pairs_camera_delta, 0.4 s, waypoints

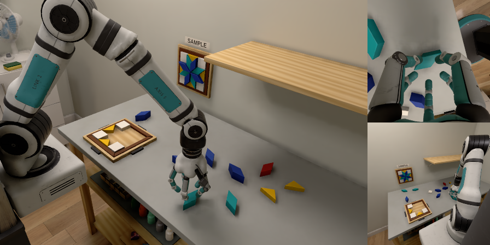R 18 219 909, -4 85 53, -82 -33 47, 54, tips 0 -35 147, 34 -11 147, 21 28 147, -21 28 147, -33 -11 147. Base. Camera 722, 4 -85 -52

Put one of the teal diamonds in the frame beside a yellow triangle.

position x=+14 y=+11 z=-7 rotation rx=-0.3 ry=+0.2 rz=-0.2 grip=-1 thumb thumb_x=+0 thumb_y=+0 thumb_z=+0 index index_x=+0 index_y=+0 index_z=+0 middle middle_x=+0 middle_y=+0 middle_z=+0 ring ring_x=+0 ring_y=+1 ring_z=+0 little little_x=-1 little_y=+0 little_z=+0
